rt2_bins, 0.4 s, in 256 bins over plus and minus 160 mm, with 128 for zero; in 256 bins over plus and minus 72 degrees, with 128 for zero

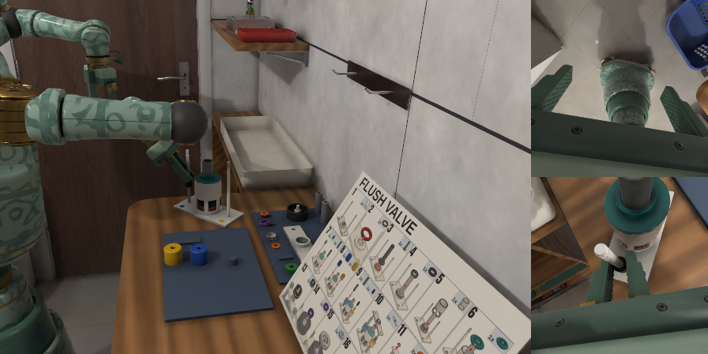R 467 -233 89, 38 -49 -79, -79 -61 0, 17. L 456 162 201, 0 0 -100, 0 -100 0, 110. Base. Camera -232 -1150 594, 68 61 -40, 68 -73 3

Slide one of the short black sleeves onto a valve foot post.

0 128 128 96 128 128 128 229 128 128 128 128 128 128 0 128 128 128
